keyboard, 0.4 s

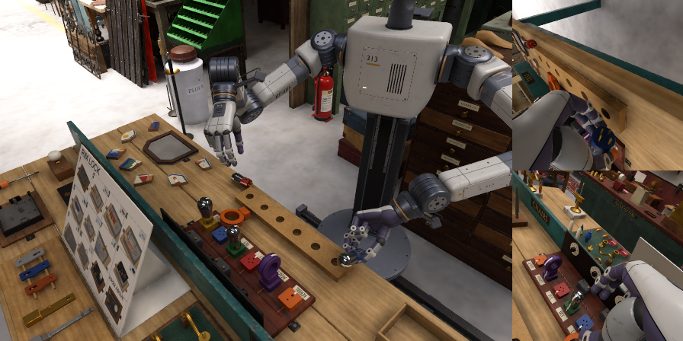R -84 539 761, 20 96 -19, -33 -11 -94, 49, tips 15 15 125, 24 79 125, 6 79 125, -10 40 66, -21 39 60. L 211 724 578, -57 47 -67, 55 -39 -74, 27, tips 15 -24 124, 24 -65 125, 6 -66 125, -10 -42 56, -22 -42 51. Base. Camera 794, -3 61 79, 100 6 0

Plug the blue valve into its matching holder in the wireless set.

R> d16 f33 s66 i9 e13 l25 x1 L> a64 r47 w5 k25 e9 l5 x14 ring 0 -2 -1
